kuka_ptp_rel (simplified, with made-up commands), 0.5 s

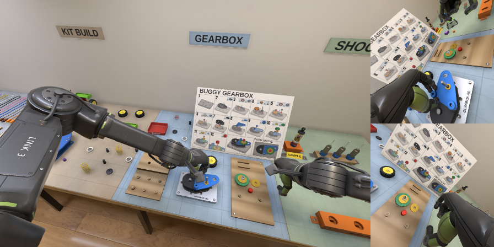R joints 95 59 -117 123 40 -59 82, 458 -232 112, -1 -1 -100, 100 0 -1, 28, tips 16 17 107, 16 77 107, 6 43 74, -10 40 66, -21 39 59. L joints 94 29 -124 108 -139 36 -108, 465 39 65, 0 -1 -100, -79 62 0, 17, tips 15 -31 125, 24 -63 125, 6 -63 125, -10 -40 66, -21 -39 60. Torso joints 450. Base. Camera 106 16 628, 74 16 -65, 21 -98 0

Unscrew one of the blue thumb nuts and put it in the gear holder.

R: PTP_REL {A1 -0.01, A2 0.01, A3 -0.01, A4 -0.05, A5 0.02, A6 0.06, A7 -0.04}
R: GRIP(28.2)
L: PTP_REL {A1 -6.25, A2 -2.62, A3 7.53, A4 2.47, A5 -4.79, A6 23.36, A7 21.20}
L: GRIP(0.0)
L: SET_thumb({thumb_x 2.1, thumb_y -17.4, thumb_z -5.5})
L: SET_index({index_x -1.2, index_y 7.7, index_z -2.2})
L: SET_middle({middle_x 0.0, middle_y 7.3, middle_z -3.0})
L: SET_ring({ring_x 0.1, ring_y -0.1, ring_z -3.4})
L: SET_little({little_x 0.8, little_y 0.0, little_z -3.1})
